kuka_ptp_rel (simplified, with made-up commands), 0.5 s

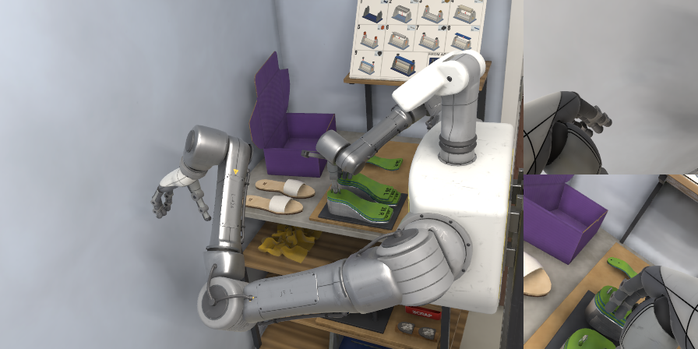R joints 24 79 -50 133 42 -108 150, 459 -487 125, 8 -3 -100, -1 -100 3, 62, tips 12 12 134, 25 90 135, 6 90 135, -12 91 131. L joints 63 18 -33 106 29 -116 57, 673 35 354, 0 0 -100, -100 0 0, 104, tips 9 10 133, 25 -112 135, 6 -113 135, -11 -113 131. Torso joints 788. Base. Camera -33 951 1119, 40 -75 -52, -91 -38 -14

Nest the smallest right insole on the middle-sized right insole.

R: PTP_REL {A1 -1.99, A2 9.03, A3 2.50, A4 -7.90, A5 4.90, A6 11.42, A7 -9.38}
R: GRIP(61.9)
L: PTP_REL {A1 -0.10, A2 0.01, A3 -0.07, A4 -0.04, A5 -0.06, A6 0.13, A7 -0.01}
SET_torso({t1 1.0})
